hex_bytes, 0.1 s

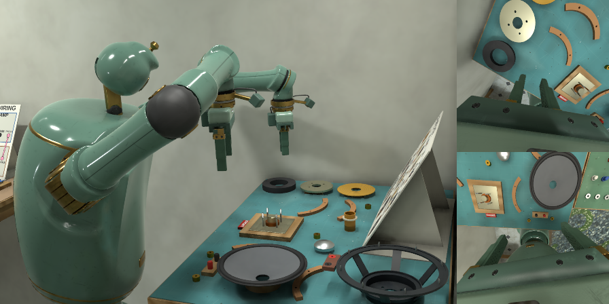R -32 352 1222, 0 100 0, -10 0 -100, 110. L 138 452 1616, 0 100 0, 2 0 -100, 30. Base. Camera 616, -2 27 96, 100 7 0

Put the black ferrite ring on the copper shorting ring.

800800800800800800000800800800800800800BA08597CE84C
